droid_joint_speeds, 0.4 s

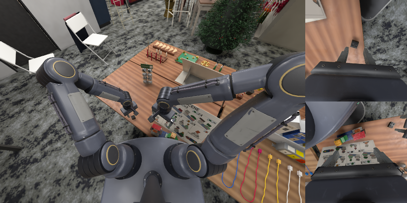R joints -9 23 36 130 -36 52 -69, 273 -55 270, 1 0 -100, 64 77 0, 110. L joints 11 48 17 120 -69 35 -75, 379 165 102, -1 0 -100, -63 78 0, 47. Torso joints 575. Base. Head 0 58. Camera 42 1 834, 53 0 -85, 0 -100 0

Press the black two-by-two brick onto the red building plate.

[0.50, -0.75, -0.03, -0.16, 0.56, 0.44, -0.67, 0.00, 0.02, 0.13, -0.05, -0.09, -0.11, -0.04, -0.13, 0.58, 0.000, 0.000, 0.000, 0.000, 0.00, 0.00]
